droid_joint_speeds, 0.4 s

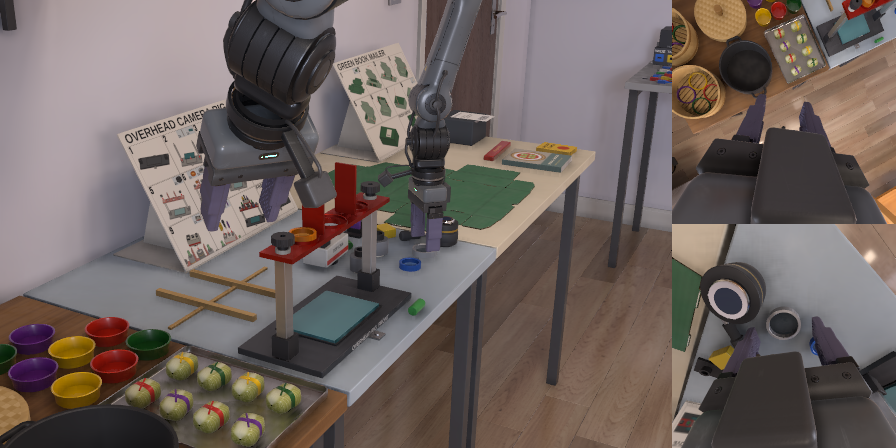R joints 43 56 -120 70 -17 -5 -97, 251 -487 816, 0 0 -100, -43 90 0, 76. L joints 77 99 -99 116 -43 14 52, 375 422 1194, 33 -46 -83, -81 -58 0, 50. Torso joints 696. Base. Camera 146 1190 1480, 16 -92 -35, -98 -17 0

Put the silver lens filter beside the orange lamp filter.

[-0.09, -0.12, 0.01, -0.19, 0.05, 0.07, 0.02, 0.19, 0.00, 0.00, 0.00, 0.00, 0.00, 0.00, 0.00, 0.47, 0.000, 0.000, 0.000, 0.000]
